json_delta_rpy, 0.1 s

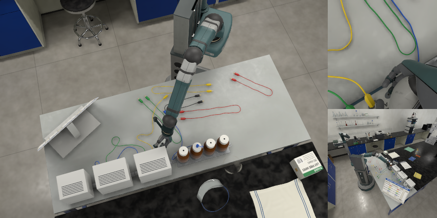R -5 -733 64, -37 -75 -54, 46 36 -81, 16, tips 14 24 107, 17 67 108, 6 43 74. Base. Camera 296 -1256 1943, -17 37 -91, 93 36 -3

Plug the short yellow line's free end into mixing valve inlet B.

{"arm": {"position": {"x": 2.3, "y": 9.2, "z": 3.2}, "rotation": {"roll": 1.9, "pitch": -2.4, "yaw": -6.3}, "grip": 0.14}}
